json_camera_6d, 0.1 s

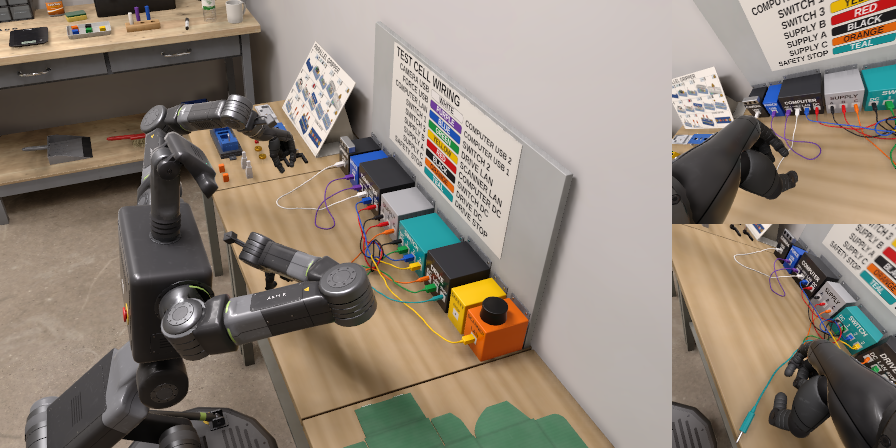R -144 153 1658, -7 77 64, 56 -50 66, 13, tips 18 27 106, 17 67 108, 6 43 74, -10 40 66, -21 39 59. L -139 -163 1807, 20 88 44, -64 46 -62, 11, tips 15 -28 125, 15 -66 126, 6 -43 74, -10 -40 66, -21 -39 59. Base. Camera 1183, 0 -81 -59
{"right": {"position": [-0.144, 0.153, 1.658], "rotation": [-0.827, -0.404, 0.391, 0.558, -0.499, 0.663], "gripper": 0.013, "thumb": [0.018, 0.027, 0.106], "index": [0.017, 0.067, 0.108], "middle": [0.006, 0.043, 0.074], "ring": [-0.010, 0.040, 0.066], "little": [-0.021, 0.039, 0.059]}, "left": {"position": [-0.139, -0.163, 1.807], "rotation": [0.741, 0.156, -0.654, -0.641, 0.457, -0.617], "gripper": 0.011, "thumb": [0.015, -0.028, 0.125], "index": [0.015, -0.066, 0.126], "middle": [0.006, -0.043, 0.074], "ring": [-0.010, -0.040, 0.066], "little": [-0.021, -0.039, 0.059]}, "base": [0.000, 0.000, 0.000]}

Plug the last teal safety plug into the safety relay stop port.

{"right": {"position": [-0.145, 0.158, 1.658], "rotation": [-0.911, -0.318, 0.262, 0.402, -0.545, 0.736], "gripper": 0.013, "thumb": [0.018, 0.027, 0.106], "index": [0.018, 0.068, 0.108], "middle": [0.006, 0.044, 0.073], "ring": [-0.010, 0.040, 0.066], "little": [-0.021, 0.039, 0.060]}, "left": {"position": [-0.139, -0.163, 1.808], "rotation": [0.741, 0.156, -0.653, -0.640, 0.457, -0.617], "gripper": 0.012, "thumb": [0.015, -0.028, 0.124], "index": [0.015, -0.066, 0.125], "middle": [0.006, -0.044, 0.074], "ring": [-0.010, -0.040, 0.066], "little": [-0.021, -0.039, 0.059]}, "base": [0.000, 0.000, 0.000]}
